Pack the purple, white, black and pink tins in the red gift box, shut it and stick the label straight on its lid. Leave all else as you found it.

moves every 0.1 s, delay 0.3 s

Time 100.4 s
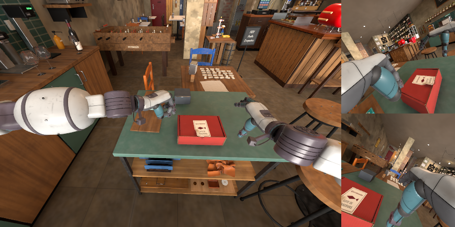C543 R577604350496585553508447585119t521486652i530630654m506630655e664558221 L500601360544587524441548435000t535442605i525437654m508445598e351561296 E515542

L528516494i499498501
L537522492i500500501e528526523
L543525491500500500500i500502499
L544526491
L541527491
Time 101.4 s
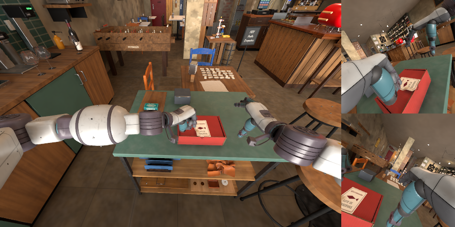C543 R577604350496585553508447585119t521486652i530630654m506630655e663558221 L528619354544587523441547434000t530445600i526441653m508446593e374583311 E515542

L500511500
L500505500i499496501
hold
L500501500i499496502
Li500502500
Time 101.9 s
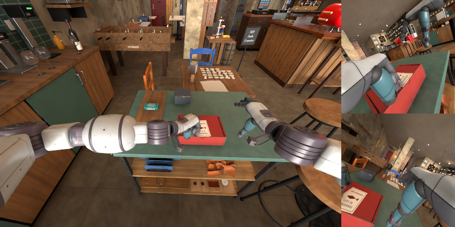C543 R577604350496585553508447585119t521486652i530630654m506630655e664558221 L532629353544587523441547435000t530445600i526441653m508446593e378590310 E515542

Li501504499
L500501500
L500502500i501503499
L500503500i500502499
L500504500
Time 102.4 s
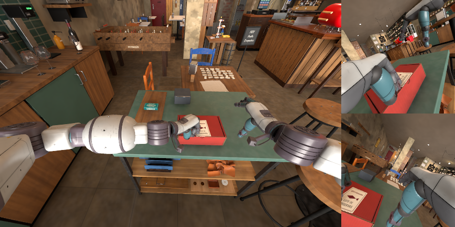C543 R577604350496585553508447585119t521486652i530630654m506630655e664558221 L532630353544587523441547435000t530445600i526439654m508446593e378590310 E515542

Li500501499
L500505502i499500500
L500505504i500499500
L500504508i501505498
L500504513i500500499
L500505516i499499500
L500505517i501505499
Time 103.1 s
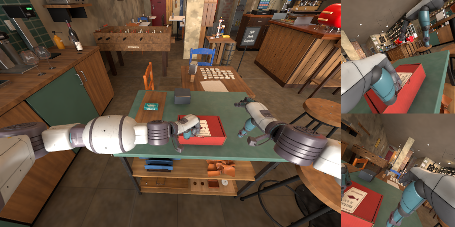C543 R577604350496585553508447585119t521486652i530630654m506630655e664558221 L532630353544587523441548435000t530445600i526438654m508446593e378591311 E515542

L500504515i501507498
L500504513i500504499
L499505509i501505498
Li501504498
hold
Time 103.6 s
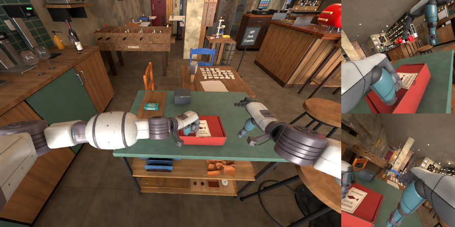C543 R577604350496585553508447585119t521486652i530630654m506630655e664558221 L533630360544587523441547435000t530445600i527445652m508446593e379589312 E515542

hold
hold
L500505499i500503499
L501505496
L503505493i500504498
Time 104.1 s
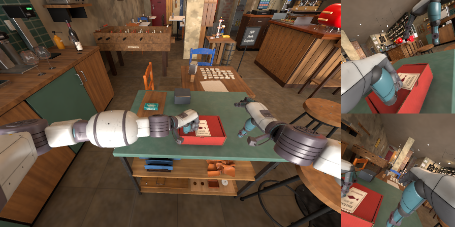C543 R577604350496585553508447585119t521486652i530630654m506630655e664558221 L533630362544587523441548435000t530445600i528448650m508446593e379589313 E515542

L506505490
L511505489i501506497
L514505490
L516505493
L518505496
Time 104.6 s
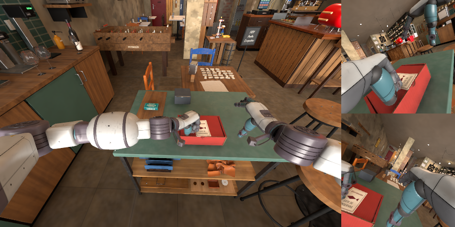C543 R577604350496585553508447585119t521486652i530630654m506630655e664558221 L534630358544587523441548435000t530445600i527447651m508446593e380590312 E515542

L519505499
L518505501
L516505503
L512505506
L509505508
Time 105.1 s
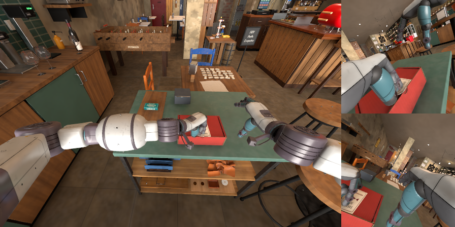C543 R577604350496585553508447585119t521486652i530630654m506630655e664558221 L542630356544587523441547435000t530445600i528451649m508446593e387594315 E515542

L506505509
hold
R501501501 Li499498501
hold
hold
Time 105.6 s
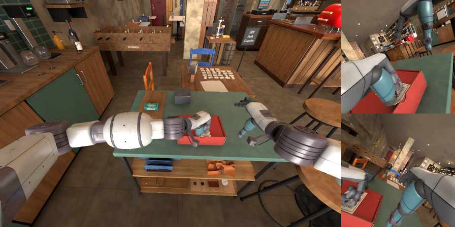C543 R577604350496585553508447585119t521486652i530630654m506630655e664558221 L547629359544587523441547435000t530446600i528453648m508446593e392595317 E515542

L501505504
L502505508i499497502
L502505514
L502505519
L501505523
L500505526i499499500
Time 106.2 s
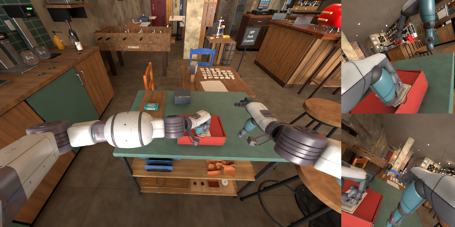C543 R577604350496585553508447585119t521486652i530630654m506630655e664558221 L547629361544587523441547435000t530446600i528451649m508446593e393595318 E515542

L499506526
L496506524i499498501
L491506520
L486506516
L483506511
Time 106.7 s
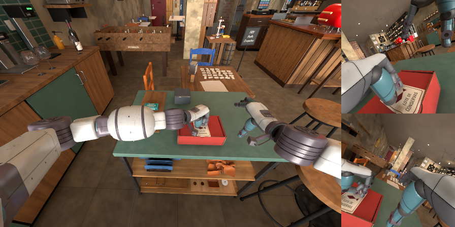C543 R577604350496585553508447585119t521486652i530630654m506630655e664558221 L547629372544587523441547435000t530445600i528451648m508446593e394593320 E515542

L481506507
L481505502i500502499
L483505496
L486505490i501505498
L492505485
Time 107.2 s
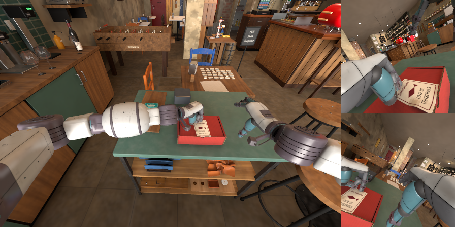C543 R577604350496585553508447585119t521486652i530630654m506630655e664558221 L540629377544587523441548435000t530445600i527445652m508446593e390590319 E515542

L496505483
L499505484i501509496
L499505487
L500505492i502509496
Li502508496
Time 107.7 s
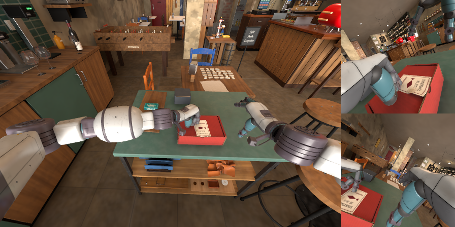C543 R577604350496585553508447585119t521486652i530630654m506630655e664558221 L535629371544587524441548435000t530445600i526443653m508446593e384591315 E515542

Li502509496
hold
L500502499i501510496
L500493499i500507497
L498481500i501506497
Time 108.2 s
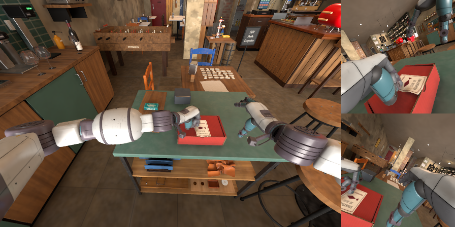C543 R577604350496585553508447585119t521486652i530630654m506630655e664558221 L535629368544587524441548435000t530445600i528447651m508446593e383592313 E515542

L491467501i500502499e490476505
L481463501t500498499i499499500e481469502
L469467501i499498501
L461473501
L457475502
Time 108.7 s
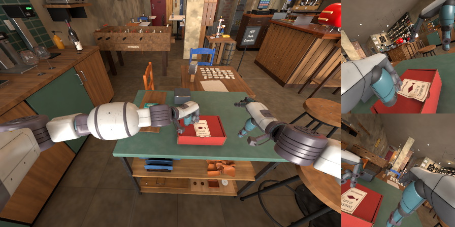C543 R577604350496585553508447585119t521486652i530630654m506630655e663558220 L532620368544587523441547435000t529447600i527445652m508446593e381587314 E515542

L457477502i500499500
L460480502e467469479
L466482502i500498501
L475487501i500501500
L483492501i499500500
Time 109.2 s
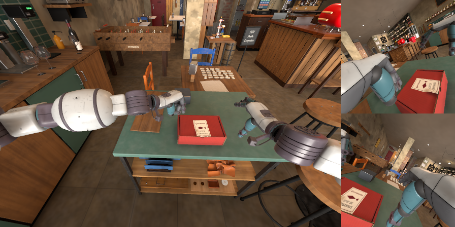C543 R577604350496585553508447585119t521486652i530630654m506630655e664558220 L511606369544587523441547435000t529446600i526442653m508446593e363571307 E515542

L492497501
L498499501
hold
hold
Lt500499501i500498501
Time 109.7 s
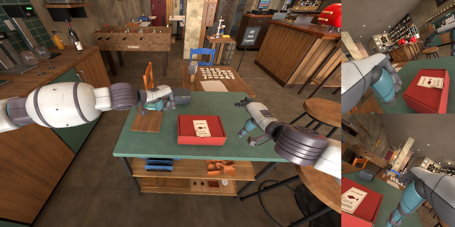C543 R577604350496585553508447585119t521486652i530630654m506630655e664558221 L501600369544587523441547435000t529446600i526441654m508446593e354562300 E515542

Lt500498510i499486504m500500508
Lt497512538i499467505m499490532
Lt493544551i501451502m498457554
Lt493566536i504446496m498430547
Lt496553513i502461495m499439524
Li503477495
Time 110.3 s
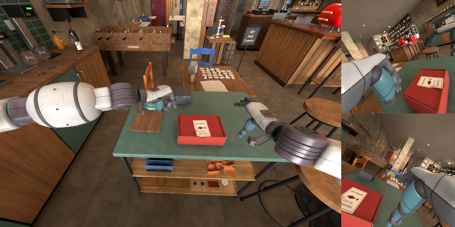C543 R577604350496585553508447585119t521486652i530630654m506630655e664558221 L501600369544587523441547435000t529446616i525426657m508445607e354562300 E515542

Lt500509498m500488500
hold
hold
hold
hold
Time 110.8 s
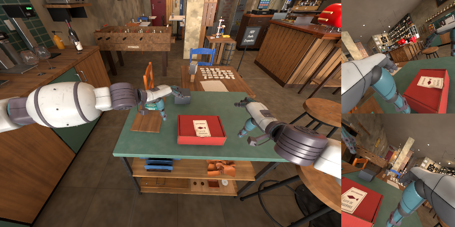C543 R577604350496585553508447585119t521486652i530630654m506630655e664558221 L501600369544587523441547435118t522511653i528373654m506373655e354562300 E515542

hold
hold
hold
hold
hold
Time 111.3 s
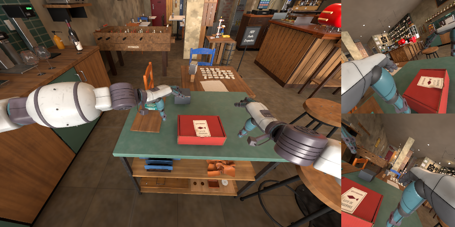C543 R577604350496585553508447585119t521486652i530630654m506630655e664558221 L501600369544587523441547435119t522514652i529370653m506370655e354562300 E515542

hold
hold
hold
hold
hold
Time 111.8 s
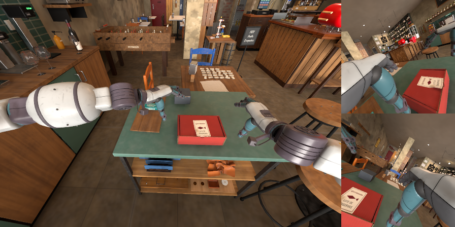C543 R577604350496585553508447585119t521486652i530630654m506630655e664558221 L501600369544587523441547435119t522514652i529370653m506370655e354562300 E515542

done
